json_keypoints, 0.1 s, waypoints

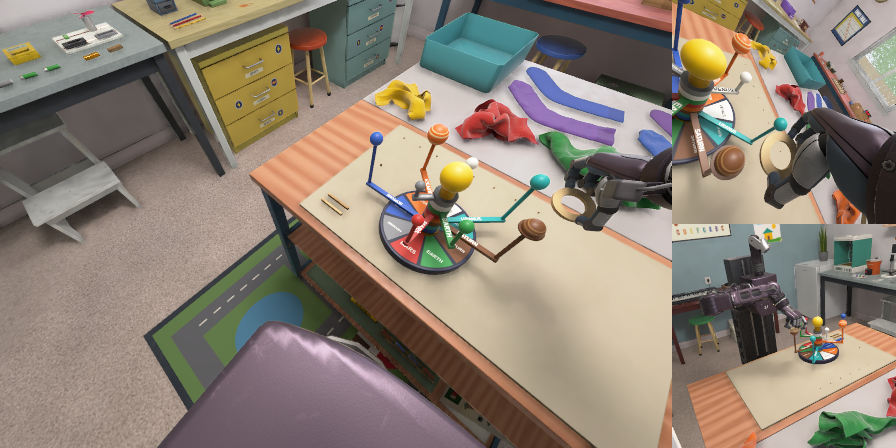R 494 -108 208, 4 -6 -100, 90 44 1, 32, tips 12 7 93, 13 67 91, 5 38 53, -9 35 47, -18 35 43. Base. Camera 106 39 511, 43 32 -85, 59 -80 0
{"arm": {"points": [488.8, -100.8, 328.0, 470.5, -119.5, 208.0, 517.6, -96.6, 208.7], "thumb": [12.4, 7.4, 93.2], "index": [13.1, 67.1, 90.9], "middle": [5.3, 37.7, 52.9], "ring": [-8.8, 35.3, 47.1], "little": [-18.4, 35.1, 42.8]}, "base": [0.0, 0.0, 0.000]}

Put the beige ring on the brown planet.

{"arm": {"points": [464.8, -82.2, 325.6, 451.9, -96.3, 205.8, 485.1, -81.1, 206.0], "thumb": [12.7, 18.2, 91.2], "index": [13.8, 59.1, 88.9], "ring": [-8.1, 34.5, 47.7], "little": [-17.8, 34.2, 43.7]}, "base": [0.0, 0.0, -0.001]}
